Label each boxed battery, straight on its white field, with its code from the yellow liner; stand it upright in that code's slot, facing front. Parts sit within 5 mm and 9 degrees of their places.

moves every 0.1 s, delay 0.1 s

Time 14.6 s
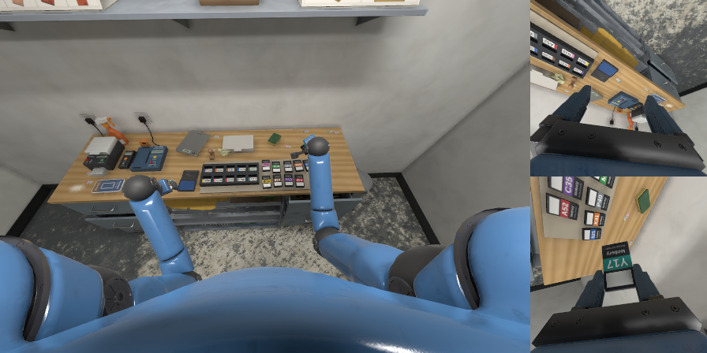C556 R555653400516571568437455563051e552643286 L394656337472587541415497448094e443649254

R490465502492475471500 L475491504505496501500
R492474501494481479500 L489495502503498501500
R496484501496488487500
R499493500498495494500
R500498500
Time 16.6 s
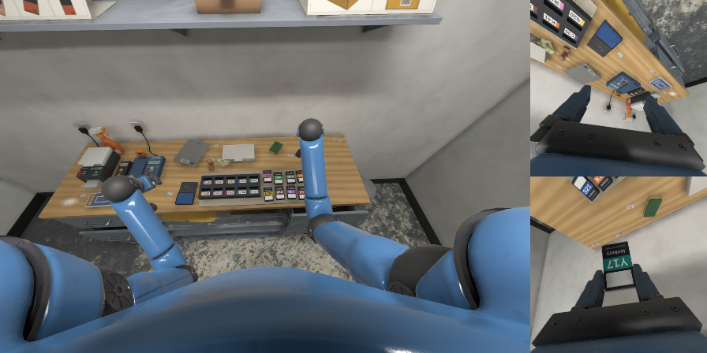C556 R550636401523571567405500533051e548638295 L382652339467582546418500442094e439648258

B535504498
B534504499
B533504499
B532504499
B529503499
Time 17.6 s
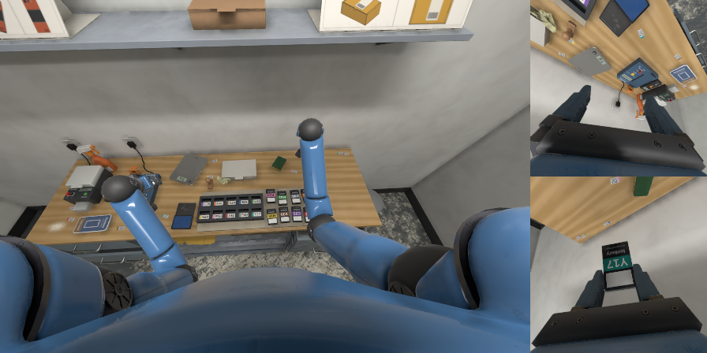C556 R551637400523571567405500533051e548638295 L382652339467583546418500442094e439648258

B507500500
hold
hold
hold
R500500499 L500501499
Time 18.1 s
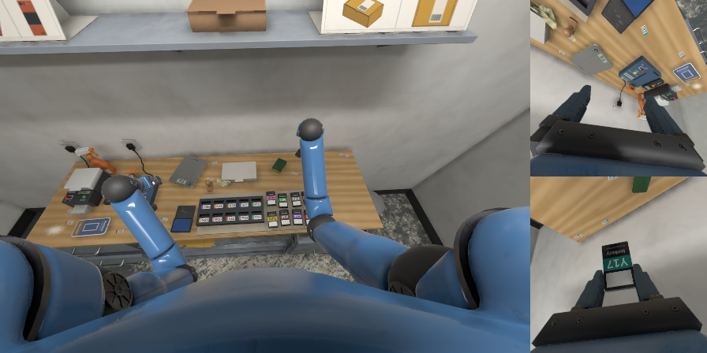C556 R550637400523571567405500533051e548638295 L382652339467582546418500442094e439648257

R500505500e500505500 L500505500e500505500
R500510501e500510500 L500510501e500510501
R500514501e500515501 L500513501e499515501
R500517500e500518501 L500516500e499518501
R500520499e500521500 L500521499e500520500
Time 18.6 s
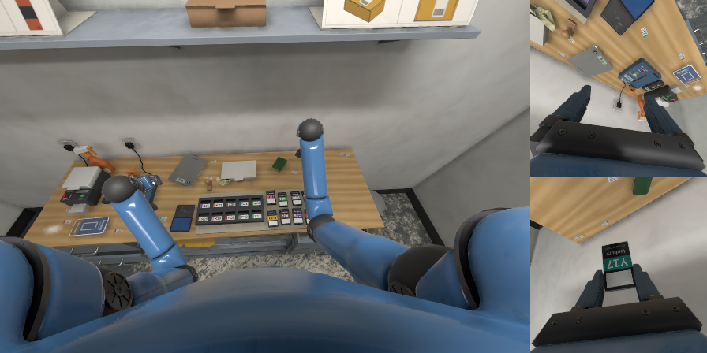C556 R551637401523571567405500533051e548639295 L382652339467582546418500442094e439649257

R500523499e500522498 L500525499e501521498
R500524499e500522498 L500525499e501521498
R500523500e500521499 L500522500e501521499
R500521500e500520500 L500520500e500520500
R500520500e500520500 L500520500e500520500
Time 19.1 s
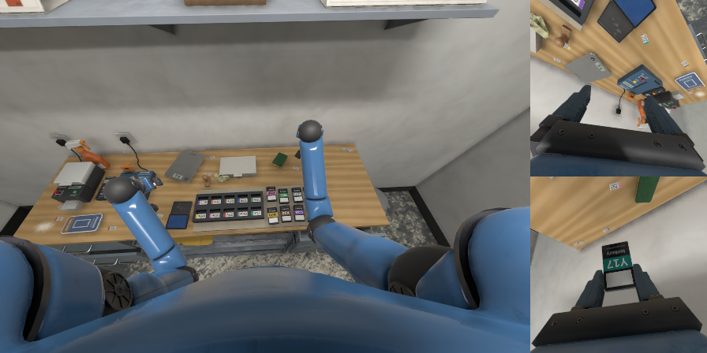C556 R551638401523571567405500533051e548639294 L382654339467582546418500442094e440648257

R500520499e500520500 L500520500e500520500
R500519499e500520500 L500519500e500520501
R500519499e500520500 L500519500e500520500
R500519500e500520500 L500519499e500520500
R500519500e500520501 L500519499e500520500
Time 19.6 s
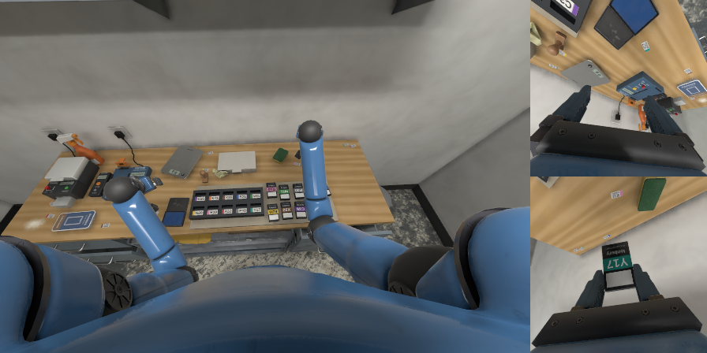C556 R550638401523571567405500533051e548640294 L382654339467582546418500442094e440649257

R500519500e500520500 L500520500e500520500
R500519500e500520500 L500519500e500520501
R500520500e500520500 L500520500e500520500
R500519499e500520500 L500519500e500520500
R500519499e500520500 L500519500e500520500
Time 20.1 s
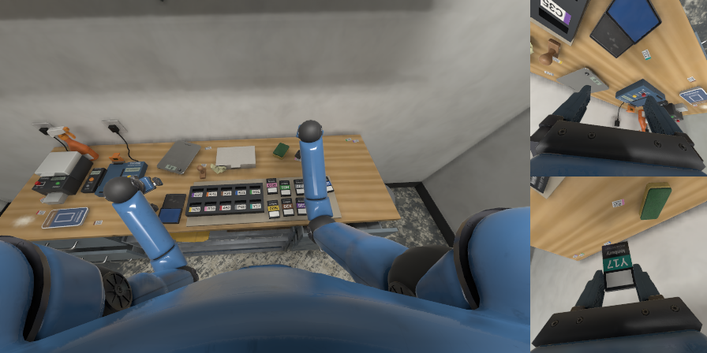C556 R550638401523571567405500533051e548639294 L382654339467582546418500442094e440648257

R500520500e500520500 L500520500e500520500
R500520500e500520500 L500520500e500520500
R500519500e500520500 L500519499e500520500
R500518500e500520501 L500518499e500520500
R500519500e500520501 L500519500e500520500
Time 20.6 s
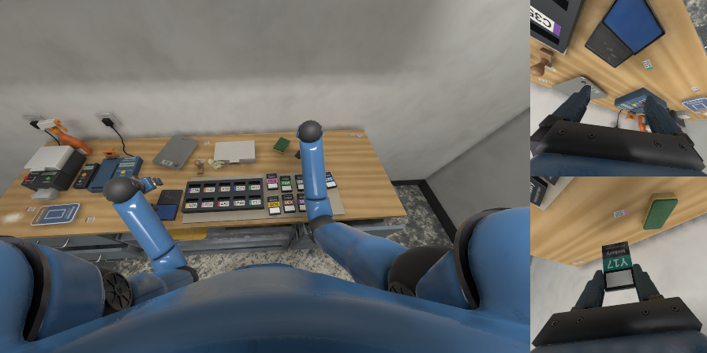C556 R550638401523571567405500533051e548640294 L382654339467582546418500442094e440649257

R500520499e500520500 L500520500e500520500
R500520499e500520500 L500520500e500520500
R500519500e500520500 L500520500e500520500
R500517500e500519501 L500518500e499520501
R500514500e500519503 L500514500e498520502
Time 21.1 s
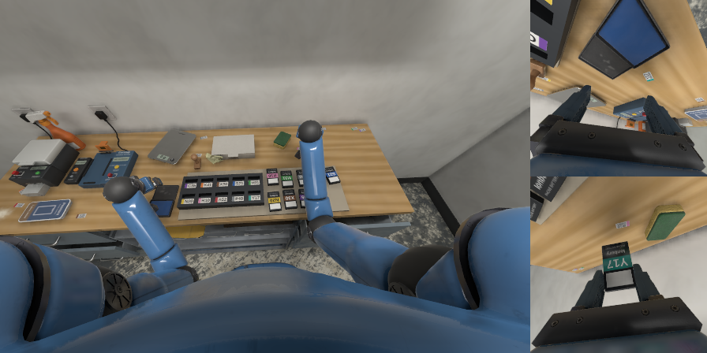C556 R550638401523571567405500533051e548639294 L382654339467582546418500442094e440648257

R500510500e500515503 L500510500e498516503
R500506500e500508501 L500506500e499508501
hold
hold
hold
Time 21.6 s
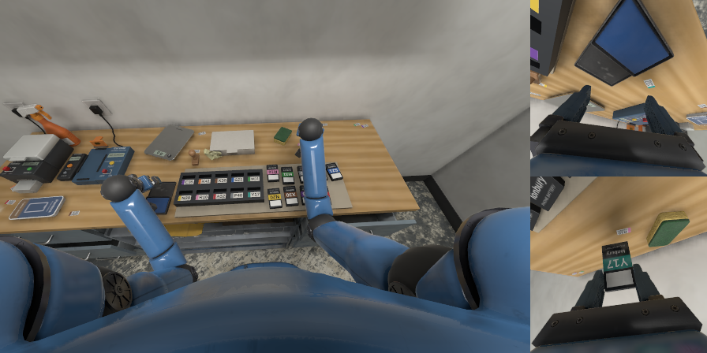C556 R550636401523571567405500533051e548638295 L382652339467582546418500442094e439648258

hold
hold
R500505507
R499511516
R499518527
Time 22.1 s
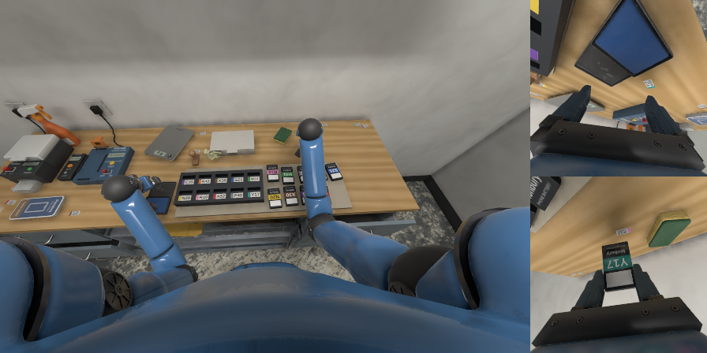C556 R550638403523571567405500533051e548638296 L382652339467582546418500442094e439648258

R499523535
R499520531
R499514520
R499506509
hold
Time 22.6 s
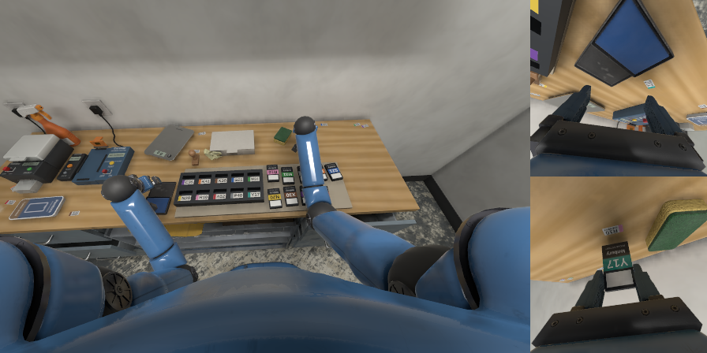C556 R550648417523571567405500533051e547633303 L382652339467582546418500442094e439648257

hold
hold
R500504500
R499507500
R499509500
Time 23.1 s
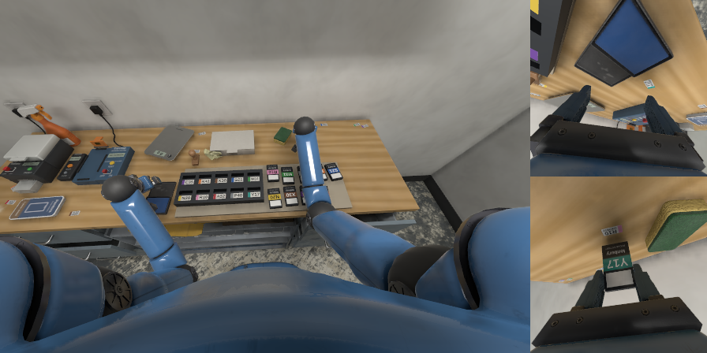C556 R550649417523571567405500533051e547633303 L382652339467582546418500442094e439648257

R499509500
R500508500
R500506499
R500504499
R500502500
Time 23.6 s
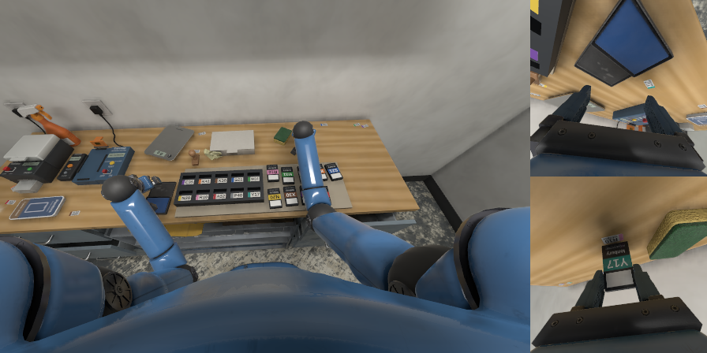C556 R549653417523571567405500533051e547634302 L382652339467582546418500442094e439648258

hold
hold
R500503499
R499503498
R499503497
R499503496
